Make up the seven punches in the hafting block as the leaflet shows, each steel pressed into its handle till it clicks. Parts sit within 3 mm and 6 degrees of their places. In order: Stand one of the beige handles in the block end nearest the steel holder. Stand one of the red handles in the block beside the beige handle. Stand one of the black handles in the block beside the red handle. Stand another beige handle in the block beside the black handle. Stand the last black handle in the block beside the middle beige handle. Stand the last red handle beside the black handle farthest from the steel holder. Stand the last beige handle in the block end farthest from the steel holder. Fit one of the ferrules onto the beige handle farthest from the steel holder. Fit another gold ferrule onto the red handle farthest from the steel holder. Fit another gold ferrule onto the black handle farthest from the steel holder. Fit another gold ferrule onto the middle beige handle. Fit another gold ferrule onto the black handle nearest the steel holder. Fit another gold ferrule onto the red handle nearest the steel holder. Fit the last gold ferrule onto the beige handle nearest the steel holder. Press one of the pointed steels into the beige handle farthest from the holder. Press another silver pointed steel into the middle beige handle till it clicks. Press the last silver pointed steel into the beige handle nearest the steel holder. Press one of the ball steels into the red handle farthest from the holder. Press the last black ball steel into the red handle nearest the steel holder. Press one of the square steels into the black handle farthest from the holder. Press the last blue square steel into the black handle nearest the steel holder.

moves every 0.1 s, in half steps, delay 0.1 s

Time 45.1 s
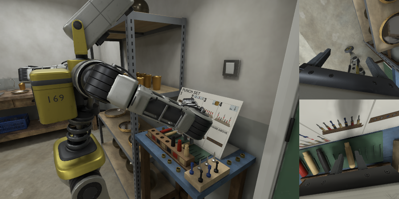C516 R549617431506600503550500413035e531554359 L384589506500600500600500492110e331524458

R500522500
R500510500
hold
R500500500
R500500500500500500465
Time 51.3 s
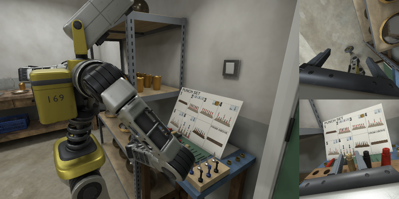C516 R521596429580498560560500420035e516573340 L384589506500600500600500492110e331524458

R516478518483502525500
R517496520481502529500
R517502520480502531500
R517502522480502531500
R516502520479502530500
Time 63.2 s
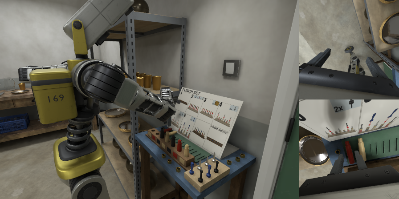C516 R525610473506600504550500413035e510555400 L384589506500600500600500492110e331524458

hold
hold
R501514498
R501528498
R500536500
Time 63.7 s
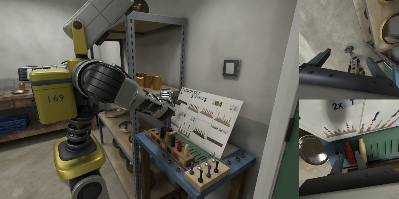C516 R525613472506600504550500413035e509556399 L384589506500600500600500492110e331524458

R500538500
R500532500
R500522500
R500512500
hold
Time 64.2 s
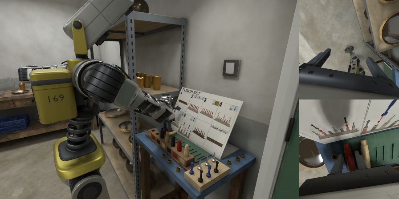C516 R525620473506600504550500413035e507558400 L384589506500600500600500492110e331524458

hold
R500500500500500500465
hold
hold
hold
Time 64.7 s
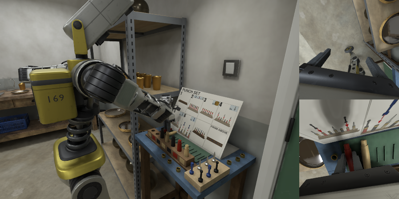C516 R525621473506600504550500413020e507558400 L384589506500600500600500492110e331524458

R500496500
R500482500
R500466500501500498500
R498458495507500490500
R494456489513498479500
R492464483515498474500
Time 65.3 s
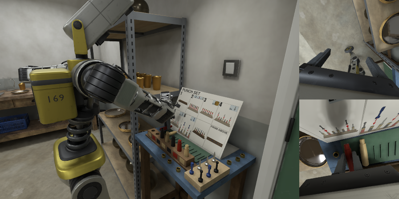C516 R524613472512599507550500414020e511560395 L384589506500600500600500492110e331524458

R489472485518498473500
R489476485519498471500
R489474485519498471500
R490474483519498471500
R490476483519496471500
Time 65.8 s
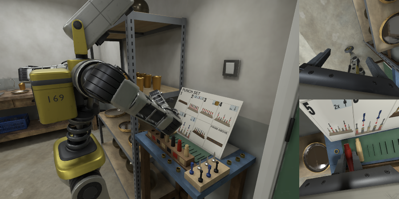C516 R522605467537590524552502415020e515565383 L384589506500600500600500492110e331524458

R488478482519498471500
R489478485519498471500
R489480485519498471500
R488482482519498471500
R488482482519498471500
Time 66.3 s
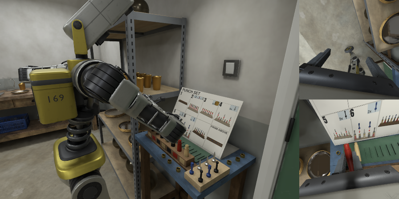C516 R519599463558570540555502416020e517568375 L384589506500600500600500492110e331524458

R487484484519498471500
R487488484519498471500
R486490481519498471500
R486490481520498469500
R486492481520498469500
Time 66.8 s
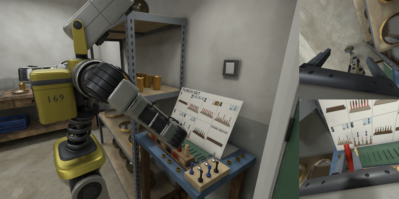C516 R515595458573544552557502418020e516571370 L384589506500600500600500492110e331524458

R486494481519498471500
R486494481521498472500
R484494480521498472500
R484496480519498471500
R484496482517498470500
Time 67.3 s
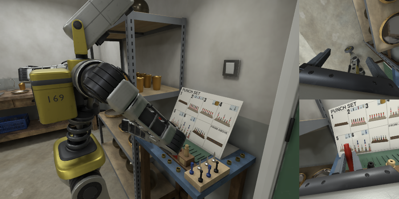C516 R511594452580512559559501420019e513574367 L384589506500600500600500492110e331524458

R485500483515498474500
R489512489511498485500
R496522494505498493500
R498518499
hold
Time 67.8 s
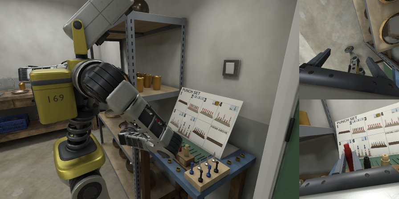C516 R508596449579493561561500421019e511576366 L384589506500600500600500492110e331524458

hold
hold
R502506501
R502514501
R500520500
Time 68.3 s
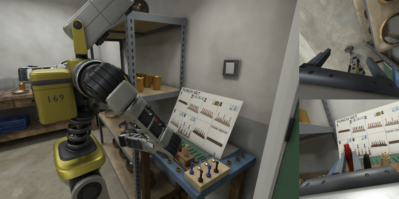C516 R508598450579493561561500421019e510577366 L384589506500600500600500492110e331524458

R500522500
R500528500
R500532500
R498530499
R500524500
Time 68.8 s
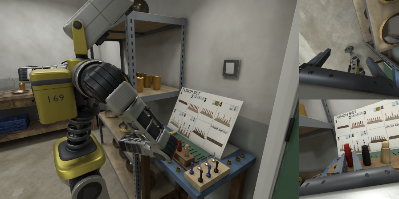C516 R508605449579493561561500421019e507579366 L384589506500600500600500492110e331524458

R500514500
R500506500
hold
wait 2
R500500500500500500515
R500500500500500500511
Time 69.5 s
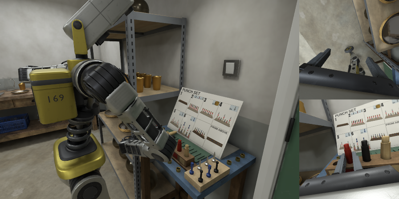C516 R508607450579493561561500421025e507580366 L384589506500600500600500492110e331524458

hold
hold
R500498500
R500482500e509492504
R502464501500500500504e518486503
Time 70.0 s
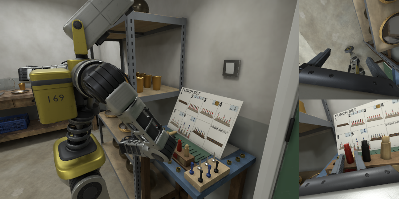C516 R508606450579493561561500421030e507579367 L384589506500600500600500492110e331524458

R506448502497502507500e527482498
R510442507492502514500
R518462510484502522500
R521490511482502527500
R522502514481502529500
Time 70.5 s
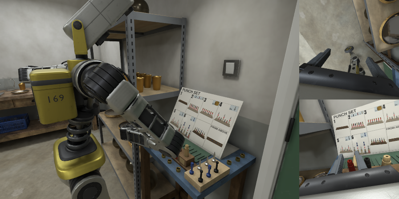C516 R512596451580512559560501420034e514574365 L384589506500600500600500492110e331524458

R521506513481502529500
R519504510481502529500
R519504510480502531500
R519506510479502530500
R519508510479502528500
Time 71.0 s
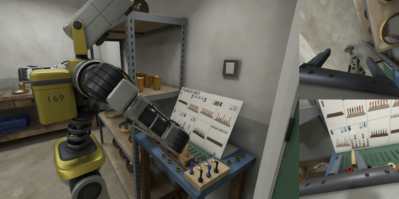C516 R517597454573544552557502418034e517571366 L384589506500600500600500492110e331524458

R519508510481504529500
R518508510480504531500
R518510510480502531500
R518510510480502531500
R516512509480502531500
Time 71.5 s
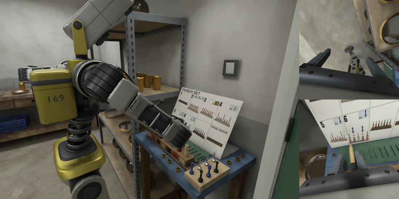C516 R522600457558571540555503416034e520567370 L384589506500600500600500492110e331524458

R516512509481502529500
R516514509479502528500
R516514509479502530500
R516514509480502531500
R514514508480502531500
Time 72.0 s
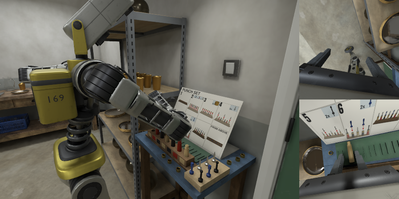C516 R527603460535591524552502415034e520563377 L384589506500600500600500492110e331524458

R514514508481502529500
R514514508481502529500
R514514508482504527500
R512514507483502525500
R507518503489502517500
